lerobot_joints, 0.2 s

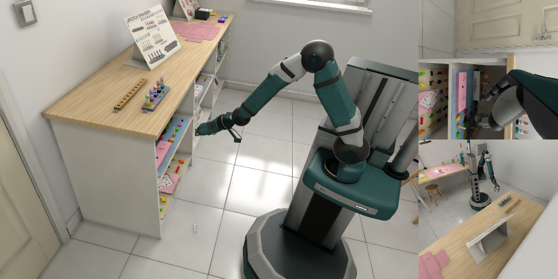R joints 84 29 121 -24 -55, 104 -571 756, -44 -49 -75, 74 -68 0, 18, tips 15 23 124, 16 70 125, 6 44 74. Torso joints 454. Base. Camera 970 -36 1526, -68 -39 -62, -54 84 6
{"j1.pos": 83.7, "j2.pos": 29.4, "j3.pos": 121.5, "j4.pos": -24.1, "j5.pos": -55.5, "grip.pos": 19, "thumb_x.pos": 15.4, "thumb_y.pos": 23.3, "thumb_z.pos": 124.0, "index_x.pos": 15.5, "index_y.pos": 69.9, "index_z.pos": 125.0, "middle_x.pos": 6.2, "middle_y.pos": 43.5, "middle_z.pos": 74.4, "t1.pos": 453.5, "forward.pos": 0.0, "left.pos": 0.0, "turn_left.pos": 0.0}

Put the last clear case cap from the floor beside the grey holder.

{"j1.pos": 83.7, "j2.pos": 28.6, "j3.pos": 121.5, "j4.pos": -23.4, "j5.pos": -55.5, "grip.pos": 20, "thumb_x.pos": 15.5, "thumb_y.pos": 22.9, "thumb_z.pos": 124.1, "index_x.pos": 15.6, "index_y.pos": 70.0, "index_z.pos": 124.9, "middle_x.pos": 6.1, "middle_y.pos": 43.5, "middle_z.pos": 74.5, "t1.pos": 428.0, "forward.pos": -0.1, "left.pos": 0.0, "turn_left.pos": 0.0}
